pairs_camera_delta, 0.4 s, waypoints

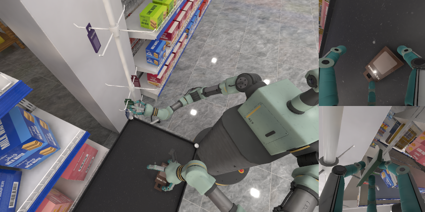R -192 2 1008, -96 -25 -11, -16 85 -50, 36, tips 0 -26 147, 22 13 146, -23 13 146. L 10 332 719, -55 33 77, 62 -46 64, 130, tips 0 73 146, 63 -37 147, -63 -36 146. Camera 1678, -1 -50 -87

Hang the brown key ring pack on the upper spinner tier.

R: position x=+0 y=+0 z=+0 grip=+1 thumb thumb_x=+0 thumb_y=+0 thumb_z=+0 index index_x=+0 index_y=+0 index_z=+0 middle middle_x=+0 middle_y=+0 middle_z=+0 | L: position x=+0 y=+3 z=+5 grip=+1 thumb thumb_x=+0 thumb_y=+0 thumb_z=+0 index index_x=+0 index_y=+0 index_z=+0 middle middle_x=+0 middle_y=+0 middle_z=+0
